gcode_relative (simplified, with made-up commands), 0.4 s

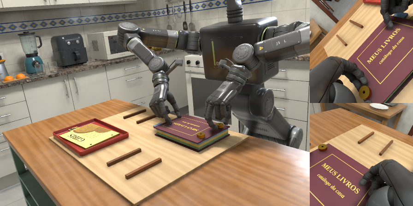R 430 -2 56, -13 45 -88, 96 28 0, 31, tips 17 15 124, 16 79 125, 6 44 72, -10 40 64, -21 39 58. L 391 171 61, -1 0 -100, -95 30 1, 30, tips 15 -24 124, 24 -70 125, 6 -70 125, -10 -40 66, -21 -40 59. Base. Camera 1058 671 395, -61 -74 -29, -75 65 -12

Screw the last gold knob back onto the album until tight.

T1 G91 G1 X0.4 Y-0.4 Z-0.2 A0.0 B0.0 C0.0 S31.7
T2 G91 G1 X1.4 Y0.2 Z0.5 A0.1 B-0.2 C46.0 S30.8
